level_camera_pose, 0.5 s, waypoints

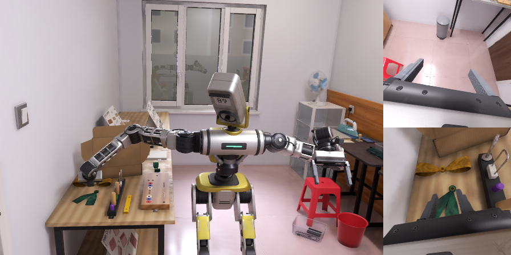R -503 722 1483, -17 70 70, 97 0 24, 44. L 551 485 1067, -4 68 -73, -100 1 7, 110. Base. Camera 800, 1 26 97, 100 -3 0
R374680621483570570597500524044 L638621517496568427400501507110 B500500500

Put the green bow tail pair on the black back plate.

R374683621485570570598500521044
